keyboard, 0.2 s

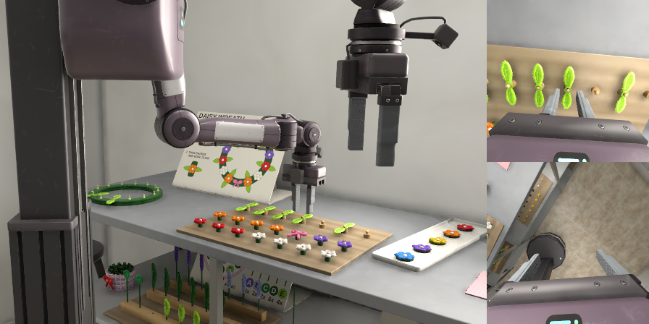R 166 104 660, 0 100 0, 8 0 -100, 110. L 168 382 1361, 0 100 0, 79 0 -62, 32. Base. Camera 434, 0 18 98, 100 -1 0

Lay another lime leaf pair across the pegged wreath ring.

L> f12
